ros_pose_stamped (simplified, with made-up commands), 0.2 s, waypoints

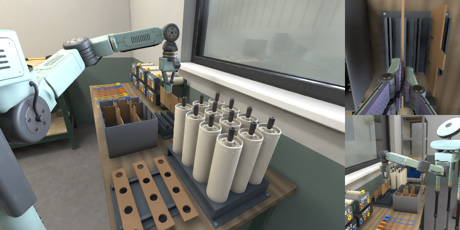R 737 -229 166, 0 0 -100, 64 -77 0, 2. Base. Camera -2 -407 403, 88 18 -44, 22 -97 5
pose: {position: {x: 0.7369, y: -0.2291, z: 0.1656}, orientation: {x: 0.940, y: 0.340, z: -0.002, w: 0.000}}
gripper: {position: 0.0022}
base: {forward: 0.0000, left: 0.0000, turn_left: 0.000}

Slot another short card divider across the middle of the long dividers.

pose: {position: {x: 0.7344, y: -0.2269, z: 0.2102}, orientation: {x: 0.940, y: 0.342, z: -0.001, w: 0.000}}
gripper: {position: 0.0000}
base: {forward: 0.0000, left: 0.0002, turn_left: 0.000}
